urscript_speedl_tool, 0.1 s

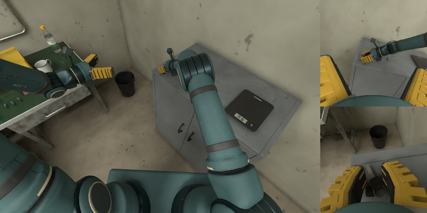R 21 613 704, -53 61 59, 74 0 67, 25. L -216 379 459, 73 10 68, 69 -9 -72, 87. Camera 642, 0 83 56, 100 0 0

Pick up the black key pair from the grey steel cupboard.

speedl(in_tool([-0.011, -0.005, 0.011, -0.10, -0.02, 0.07]), a=5) # right
rq_move(186) # right
speedl(in_tool([0.000, 0.000, -0.001, 0.00, 0.00, 0.00]), a=5) # left
rq_move(1) # left
